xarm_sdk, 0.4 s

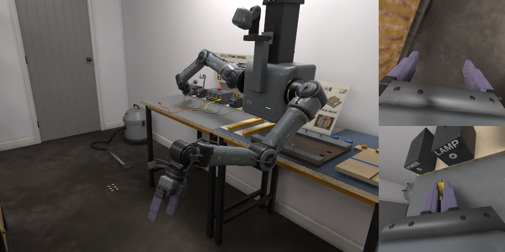R -51 -961 60, -60 -65 -46, -40 75 -53, 12. L 740 294 -18, 41 8 -91, -78 -49 -40, 94. Base. Camera 1016 976 527, -45 -83 -32, -88 48 0
right.set_servo_cartesian([-51.4, -960.8, 59.9, -131.1, -45.2, 168.9])
right.set_gripper_position(108)
left.set_servo_cartesian([739.8, 293.6, -17.6, -156.4, -7.8, -61.3])
left.set_gripper_position(850)
base.move(0.0, 0.0, 0.0)

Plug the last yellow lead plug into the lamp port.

right.set_servo_cartesian([-85.3, -955.8, 56.9, -129.0, -38.5, 152.8])
right.set_gripper_position(0)
left.set_servo_cartesian([739.9, 293.7, -17.5, -156.4, -7.7, -61.3])
